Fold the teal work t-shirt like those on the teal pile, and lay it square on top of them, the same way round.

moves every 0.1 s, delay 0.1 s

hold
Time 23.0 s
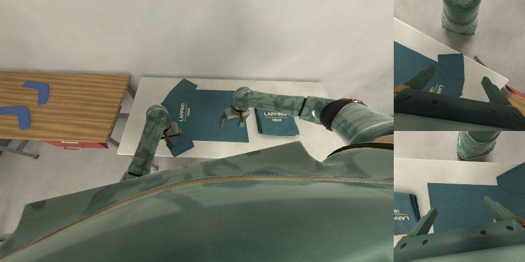C564 R551663338500600500403500477110e604581297 L470656308501600500403501477110e449613239

Le494500502
Le486499505
Le482499506
hold
hold
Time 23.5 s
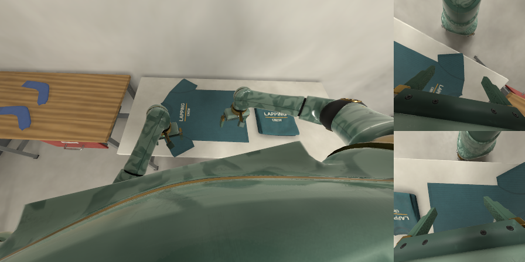C564 R551663338500600500403500477110e604581297 L470656308500600500403501477110e444613241

hold
hold
B500498492
B499494476
B498490459
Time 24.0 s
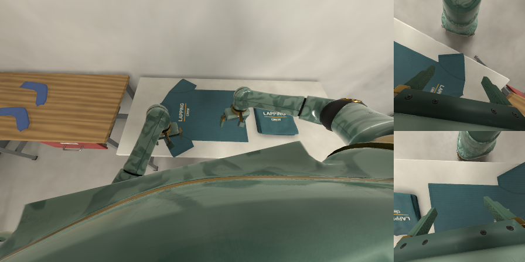C564 R551663338500600500403500477110e605581297 L470656308501600500403501477110e445613241

R503500499 B497488446
B497486440
B497486441
B497489451
B498492466
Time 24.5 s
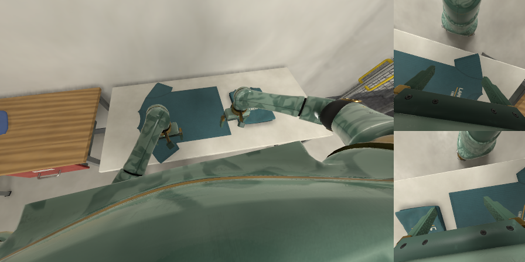C564 R550663338499600500403499477110e602581298 L469656308500600500403500477110e442613240

B499496484
hold
hold
hold
hold
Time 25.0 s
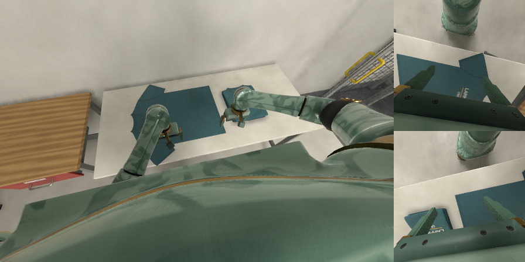C564 R551663338500600500403500477110e605581297 L470656308501600500403501477110e444613241

L501499499
hold
hold
hold
R500497502500498500460 L496498501500502500460
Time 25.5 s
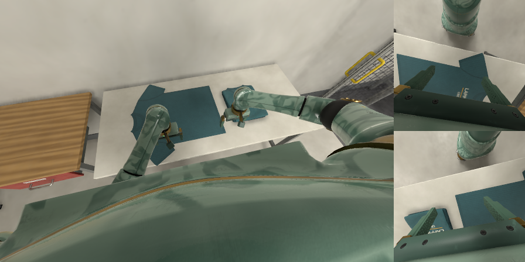C564 R551663338500600500403500477110e604581297 L470656308501600500403501477110e444613241

R500495504500495500460 L493495503500505500460
R500492506500493500460 L488493506500507500460
R499489508500490500480 L484491508500510500479
R499486511500488500500 L479488509500513500500
R499485513500486500500 L476487510500514500500
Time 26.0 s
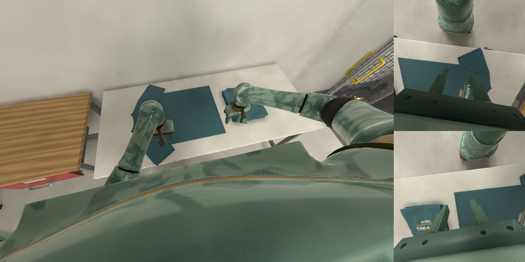C564 R551658342499600500408500462050e604578299 L462652312501600500400501493051e439612244

R499483514500484500500 L475486512500515500500
R499483514500484500500 L474486512500516500500
R499483514500484500500 L473485512500516500500
R498483514500484500500 L473485511500516501500
R499483514500484500500 L474486511500516500500
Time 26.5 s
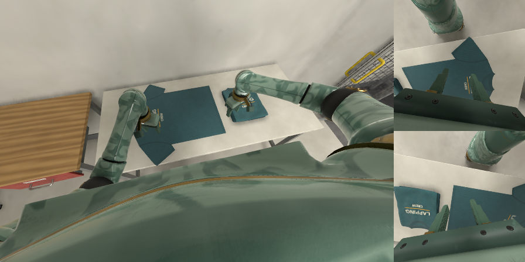C564 R550648350499600500425500434050e602575303 L447643319500600500403500525051e430608250

R499482514500484500500 L474486512500516500500
R499483514500484500500 L473485512500516500500
R499483514500484500500 L474485512500516500500
R499483514500484500500 L474485512500516500500e475485512
R499483514500485499500 L474485512500516501500e473483512
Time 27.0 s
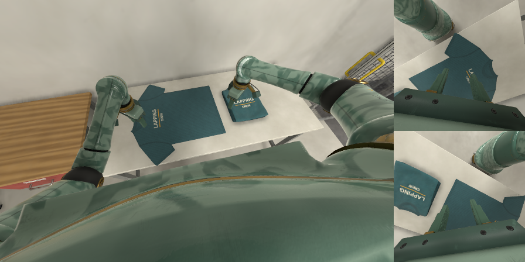C564 R550640357499600500446500416050e600571307 L434636325501600500414501551051e419602256

R499483514500485499500 L474486511500516501500e477483511
R499483514500484500500 L473486511500516500500e477481510
R499482514500484501500 L474485511500516500500e480482509
R500483514500484500500 L474485512500515500500e487485509
R499483514500484500500 L474485512500516500500e492487510
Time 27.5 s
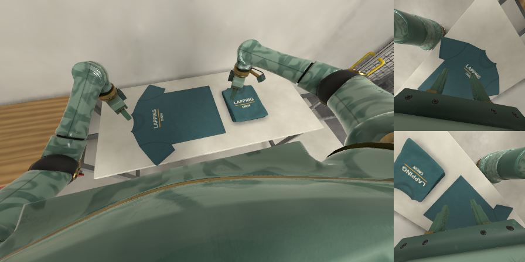C564 R549631365500600500474500404050e596568311 L419629331500600500433500574051e408593262

R499483514500484500500 L474485511500516500500
R499482514500484500500 L474485511500516500500
R499482514500485500500 L474485512500516500500
R499483513500485500500 L474486512500516500500
R500484513501485500500 L475486511501515500500
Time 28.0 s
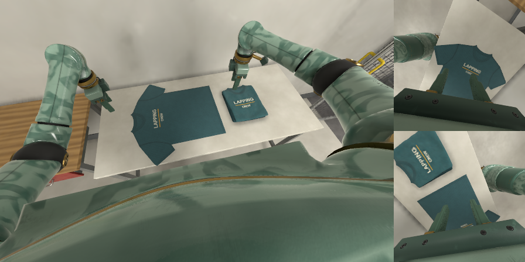C564 R549621373500600500503500400050e592564315 L405621338501600499459501591051e405585268

R499486511500487500500 L478487509501513501500
R499488509500489500500 L482490507500511501500
R500491507500492500500 L487492505500508500500
R500494505501494500500 L491494504501505500500
R500496502 L495497502501503501500
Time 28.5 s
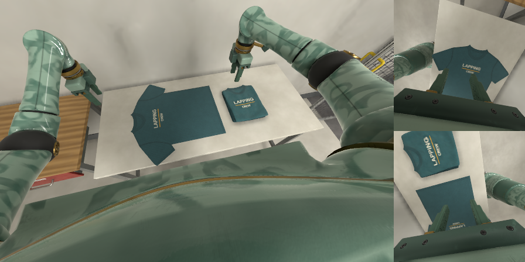C564 R548616378500600500523500403050e588561317 L396616342500600500477500597051e403579272

hold
L501499499500500500500
hold
hold
L500500500
R500502499 L500502500
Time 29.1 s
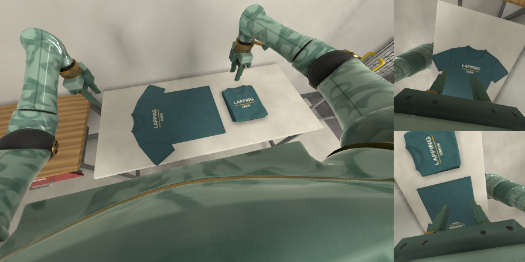C564 R548616378500600500523500403050e588561317 L396616342500600500477500597051e403579272

R500505499e499505500 L500504499e499505500
R500508499e499510501 L500508499e498508500
R500511500e499513501 L500512499e497511500
R500514500e499515501 L500514500e496513500
R500517500e500519501 L500517500e496516500
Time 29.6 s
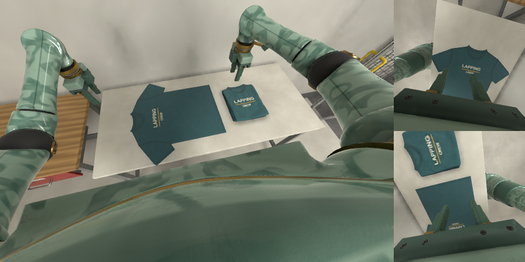C564 R548616378500600500523500403050e588562317 L396616342500600500477500597051e402579271

R501520499e500522500 L500520500e496518500
R501523499e499523500 L500523499e497520499
R500525500e498523500 L500524499e498520499
R500522500e499521501 L500522499e498519499
R500519499e500519501 L500519500e498518500
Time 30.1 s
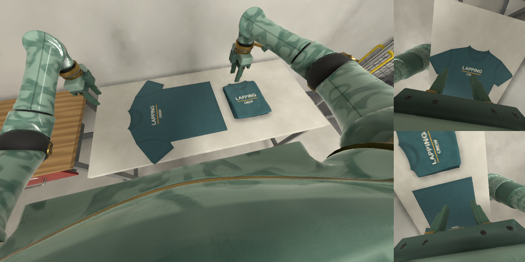C564 R548618377500600500523500403050e588564316 L396618342500600500477500597051e400579271

R500518499e500519501 L500518500e498518500
R500519499e500520501 L500519499e497518500
R500518499e500520501 L500518499e497518500
R500519499e500520501 L500519500e498518500
R500519500e500519501 L500519500e498518501
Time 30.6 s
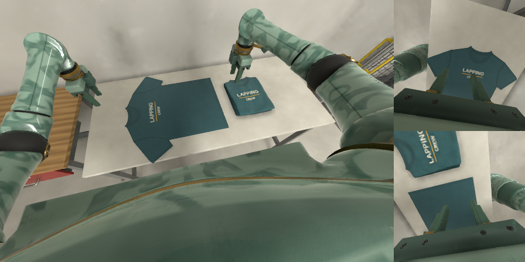C564 R548617377500600500523500403050e588564316 L396618341500600500477500597051e399578270

R501519500e500519501 L500519499e497518500
R501516499e500518501 L500516499e497517501
R500516499e500518501 L500516500e498517501
R500518499e500518502 L501518500e498518501
R500518500e500518502 L501518499e497518501
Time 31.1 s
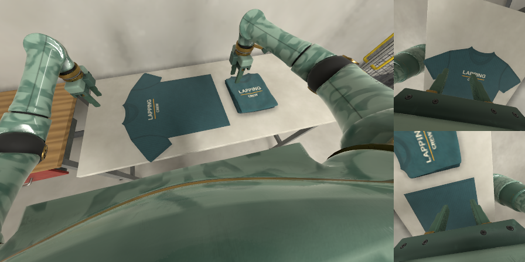C564 R549618376500600500523500403050e589563315 L396618340500600500477500597051e398577269

R500517500499500500500e500518502 L500517499e497518500
R500518499e500519502 L499518499e497518501
R500519499e501520501 L500520500e497518501
R500518500e502519501 L500518500e497518501
R500518500e502519502 L500517499e497518501
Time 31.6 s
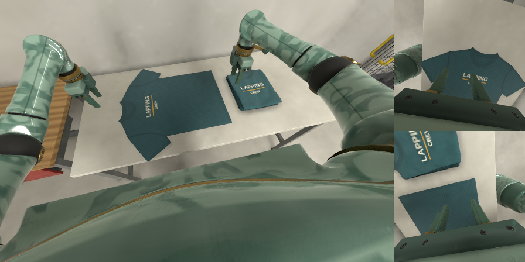C564 R549618375500600499523499403050e590565315 L397618339500600500477500597051e397578268

R500518500e502520501 L500519499e497519501
R500519499e502520501 L500519499e496519501
R500519499e502520502 L500519500e496518501
R500519500e502520502 L500519500e496518501
R500518500e502520502 L501519499e496519501
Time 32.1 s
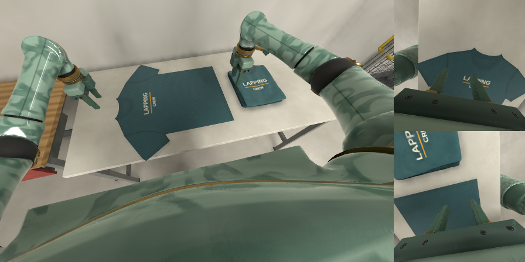C564 R549618373500600499523499403050e591565314 L397618337500600500477500597051e395578266

R500518500e503520502 L501518499499500500500e496519501
R500520500e503521502 L500519500e496519501
R500521499e503522502 L500521500e495520500
R500521499e503522502 L500521500e495521499
R500520500e503521502 L500521499e494521500
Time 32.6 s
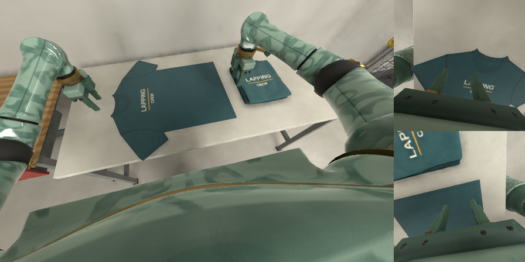C564 R550618370500600499523499403050e593565312 L398618335500600499477501597051e394577264

R500521500e503522503 L500521499e494520500
R500522499e503522502 L500522499e494520500
R500520499e503521502 L500519500e494519500
R500518500e503520503 L500518500e494518500
R500519500e503520503 L500519500e493518500
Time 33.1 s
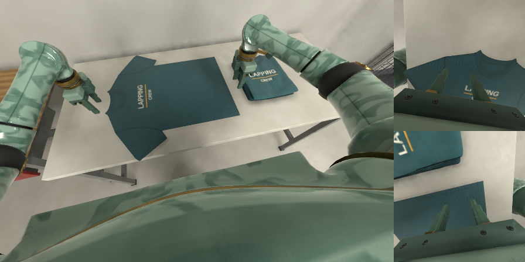C564 R551618367500600499523499403050e596565311 L398618331500600499477501597051e391576260

R501519499e504520503 L500520500e493519500
R501520499e504521503 L500520499e492519500
R500519500e504520504 L500519499e491517500
R500516500e504519504 L500516500e491516501
R500513499e504516503 L500513500e491513501
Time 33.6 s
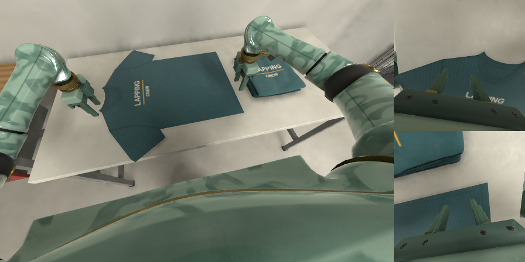C564 R552616363500600499523499403050e599565308 L399617327500600499477501597051e388574257

R500509499e503511502 L501509499e493508500
R500506500e502506501 L500505499501500500500e495503499
R500503499501500500500e501503500 Le496500499
hold
hold
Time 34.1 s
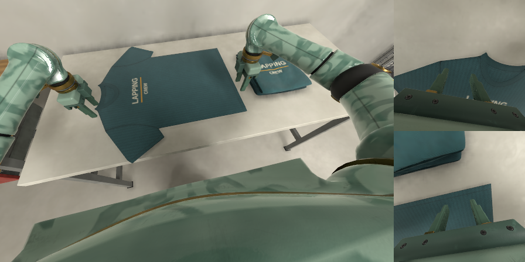C564 R552615361500600500523500403050e601562307 L400615325500600500477500597051e386571255

L500502499
R500505501 L500505500
R500509502 L500509502
R499513502 L500513504
R499515503 L501515504
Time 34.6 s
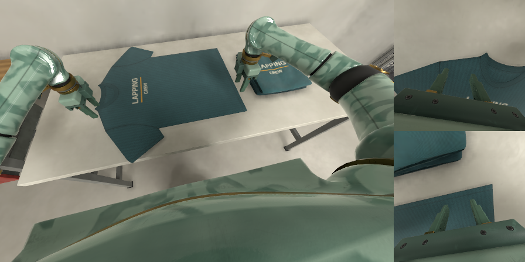C564 R552617361500600500523500403050e600564307 L400618326500600500477500597051e387573255

R499516503 L501516504
R499516503 L500516504500500500500
R499515503 L500515505
R498515503500500500500 L500515505
R499513502 L500513504500500500500
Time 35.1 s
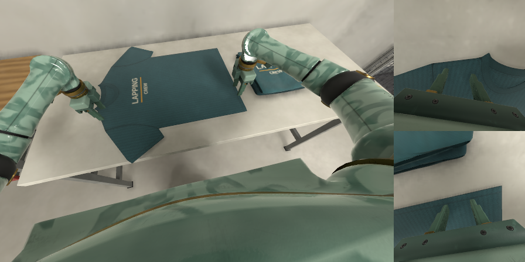C564 R551626363500600500523500403050e596568307 L400626329500600500477500597051e391576257

R500510502 L500511502
R500505501
R499502500 L500501500
hold
hold
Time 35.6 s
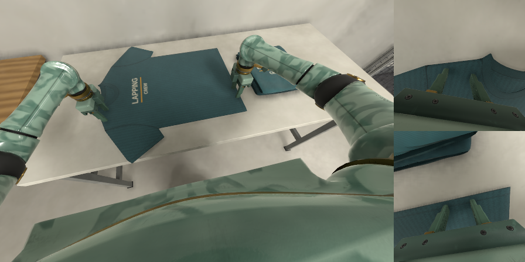C564 R551630364500600500523500403050e595570307 L400630330500600500477500597051e392577257

hold
R501501499 L500501499
R501502499 L500502499
R500502500 L500503500
R500503500 L501503500
R500503499 L501503500
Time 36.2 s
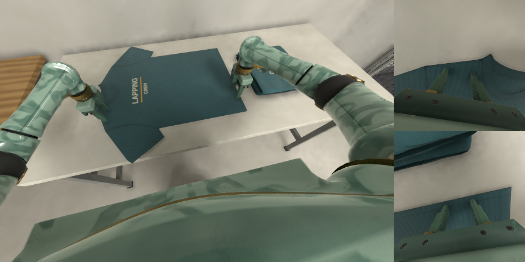C564 R551631364500600500523500403050e595570307 L400631330500600500477500597051e392578257

R500503499 L500503500
L500503500
L500503499
hold
hold
hold
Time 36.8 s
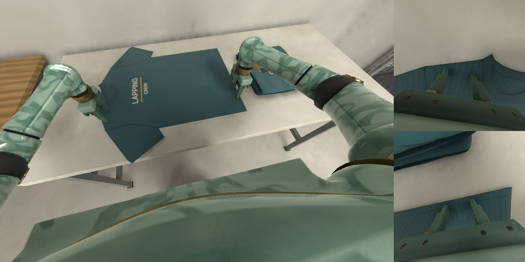C564 R551631365500600500523500403050e595570307 L400632330500600500477500597051e392578258

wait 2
R500503499499500499492 L500503500499500500492
hold
L500503499500500500492
R501503499499500500492
L500503499499500500492
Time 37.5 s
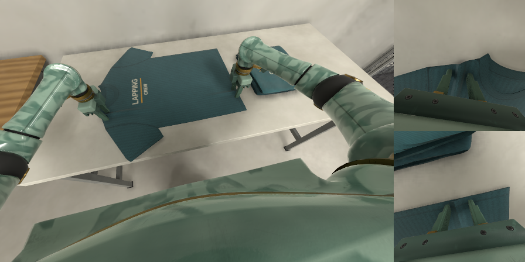C564 R551631365500600500523500403034e594570307 L400632330500600501477499597035e392578258

R501503499500500500492
L500503499500500500492
R501503500499500500492
L499503499499500500492
R501503499500500500492
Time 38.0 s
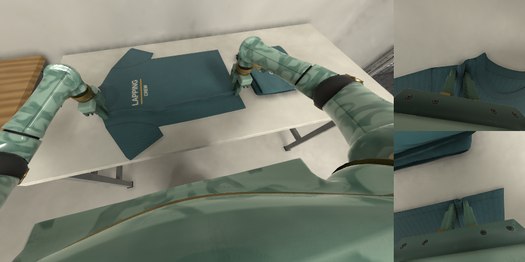C564 R551631365500600500523500403018e594570307 L400632330501600500477500597012e392578258

L500503499499500500495
R501503499499500499495
L499503499500500501497
R500503500500500500497
hold
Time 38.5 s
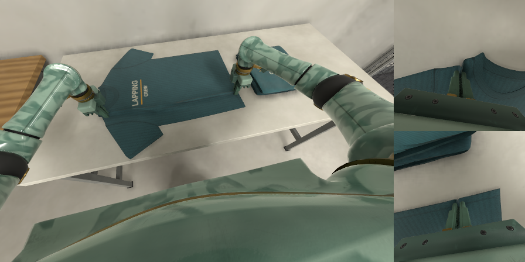C564 R551631365500600500523500403003e594570307 L400632330500600500477500597004e392578258

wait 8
R500502500
hold
R500503500
hold
hold
hold
hold
hold
hold
R501499500 L499499499
R501494500 L499494499
R500488500 L500488500
R500482500 L500482500
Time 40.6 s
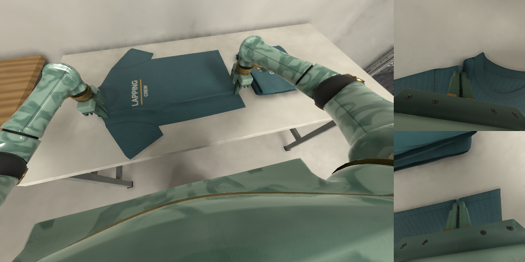C564 R551629364500600500523500403003e595569307 L400630329500600500477500597004e392577257

R500477500 L499477499
R500474500 L499474499
R500472500 L500473499
R501472499501500501500 L500472499501501500500
R501472499503500501500 L500472499503500501500
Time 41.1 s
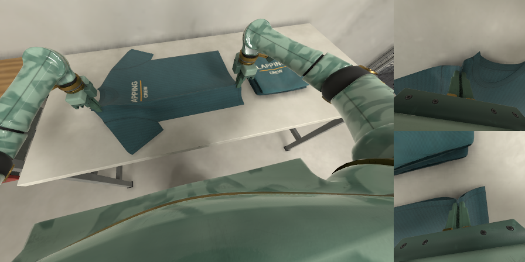C564 R551616364500600500523500403003e598563308 L400617330500600500477500597004e388571258

R501472500504500501500 L500472500505500501500
R500472500505500501500 L500473499505500501500
R500472500505500501500 L500472500504500501500
R500473499504500501500 L500472499504500501500
R500472500505500501500 L500472499505500501500
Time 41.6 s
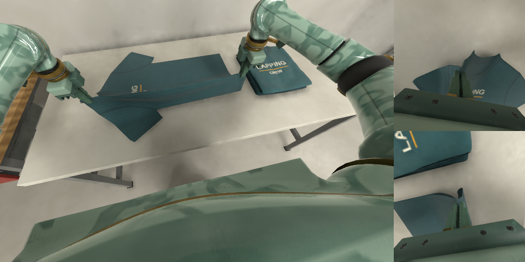C564 R551601364498600509523509403003e602556308 L400602330498600508477491597004e384564256

R501472500505500501500 L500473499505500501500
R500471499505500501500 L500472500505500501500
R500472499504500501500 L500472500505500501500
R501472500504500501500 L499472499504500501500e496490499
R501472500505500501500 L500472499504500501500
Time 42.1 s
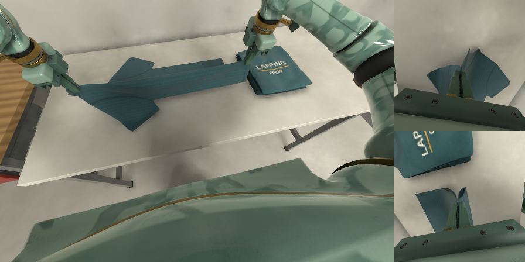C564 R551586364496598517523518404003e605550308 L400587329496598518478482596004e380558255

R500472499505500501500 L500472499505500501500
R500472499505500501500 L500471499505500501500
R500472500505500501500 L500472499505500501500
R501472500505500501500 L500473500505500501500
R501473500504500501500 L500473500504500501500
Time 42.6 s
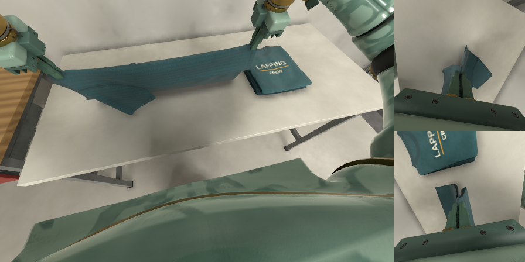C564 R551569364494596527522528407003e607543307 L400570329494596527478472594004e378551254

R500476499504500501500 L499475499504500501500
R500479499504500501500 L500479499504500501500
R500484499503500501500 L500485499503500501500
R501489500 L500490499
R501494500501500500500 L500494500501500500500
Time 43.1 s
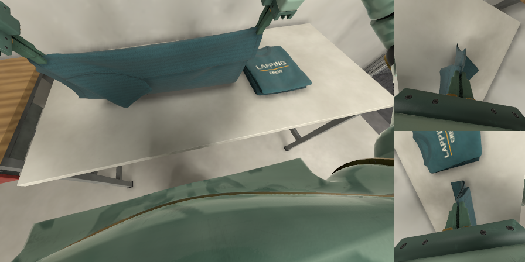C564 R551560364492594532522533408003e608539307 L399561329493594532479467592004e377546255

hold
hold
hold
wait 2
L500499499
hold
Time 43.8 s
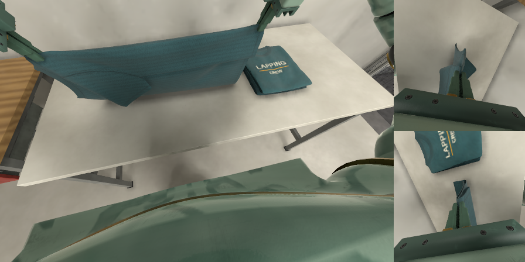C564 R552559364492594533522534408003e608539307 L399560329493594533479467592004e377545254

hold
L500499499
R501497498 L501497498
R501494497501500500500 L501494497501500501500
R501489496502500501500 L501490495
R501485494502500501500 L501485494502500501500
R502480492502500500500 L501481492503500500500
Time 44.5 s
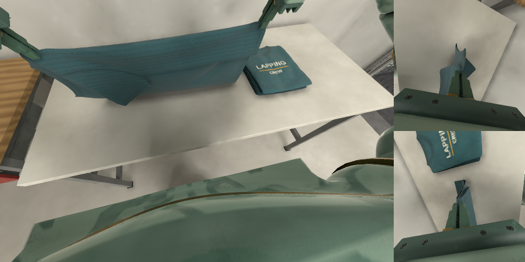C564 R552555362491594534521535409003e609537306 L400556327492594534479465591004e377543254

R502477491503500500500 L502477491503500500500e498490497
R502475490503500501500 L502475490503500501500
R503474490503500501500 L503474490503500501500
R503474490503500501500 L503475489503500501500
R502474490503500500500 L502475489503500501500
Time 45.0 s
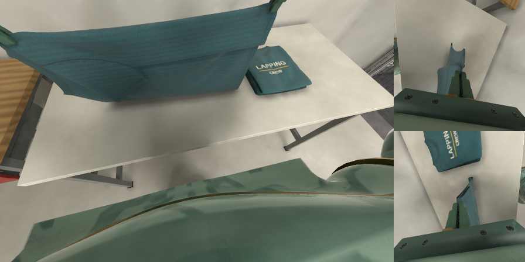C564 R553541357490591540521541411003e611530304 L401542322490591540480459589004e375536251

R502474490503500500500 L502474490503500501500
R502474490503500501500 L502474490503499501500e499479494
R503474490503500501500 L503474490503499501500e498479491
R503474490503500500500 L503474490503500500500e498479490
R502474489503500501500e500493498 L503475489503500500500e499480491
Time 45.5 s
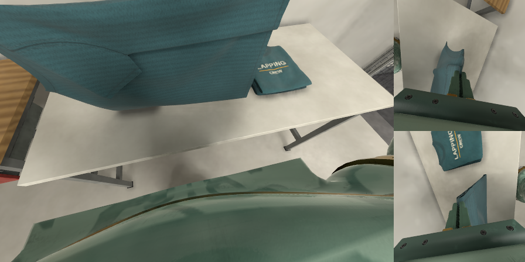C564 R554528352490589544521545413003e612522302 L403529317489589544480454587004e374525247

R502475488503500501500e501488496 L502475488502500501500e501482491
R503476487e503482491 L503476487502500501500e499481488
R504476485502500500500e505480489 L504477485502500500500e501479486
R504477484502500500500e505481487 L504477484502500500500e500481486
R504477484502500500500e505481486 L503477484502500501500e501482486
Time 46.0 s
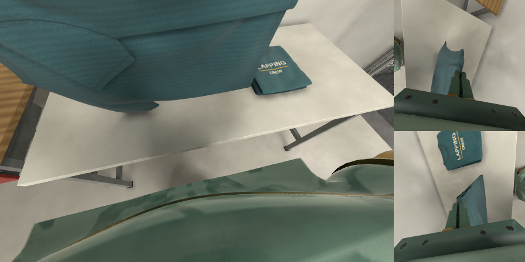C564 R556516345489587548520549415003e614513297 L405517310488587548480451585004e374514241

R504477485502500501500e504481486 L503478484e502482486
R504477484e504482485 L504478484502500500500e502482485
R504478484502500500500e503483486 L504477484e503482485
R504478484502500500500e502484487 L504478484502500500500e504484487
R503479486502500501500e502485487 L504480486
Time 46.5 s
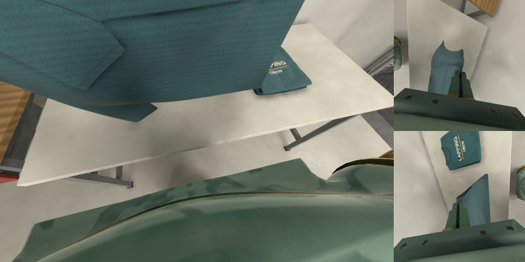C564 R558504336488586550520552417003e616504290 L406505302488586550480448583004e376505233

R503482488e501487489 L503482488501500501500
R502486490501500500500 L502485490501500501500
R502489493 L501489493
R501493496 L501494496
R500497498 L501497498
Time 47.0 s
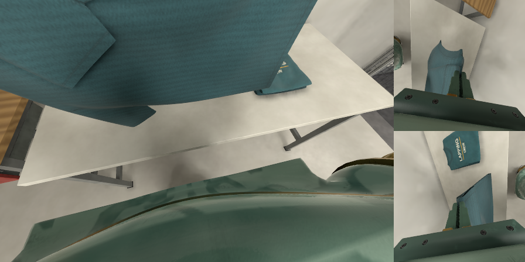C564 R559497332488585551520553417003e616499286 L408498297487585551481447583004e377501230

L500499499
hold
R500499499501500500500
hold
R501500500
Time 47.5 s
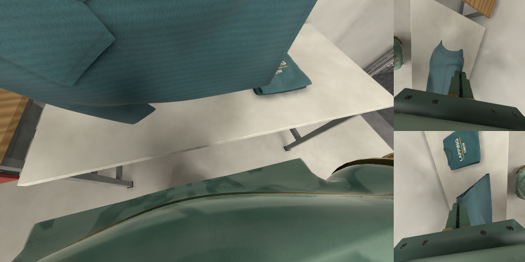C564 R559497332488585552520553418003e616499286 L408498297487585551481447583004e377501230

hold
hold
R500499499
hold
hold
